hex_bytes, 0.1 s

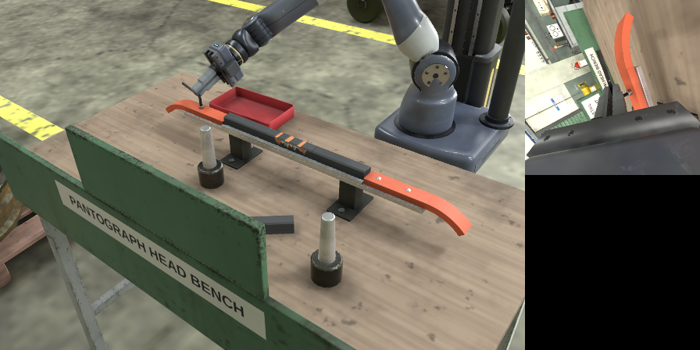R -193 605 1205, -69 44 -57, 36 90 26, 5. Base. Camera 744, -3 59 81, 100 5 0

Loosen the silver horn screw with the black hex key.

8087F78127F674179AFF3800800800
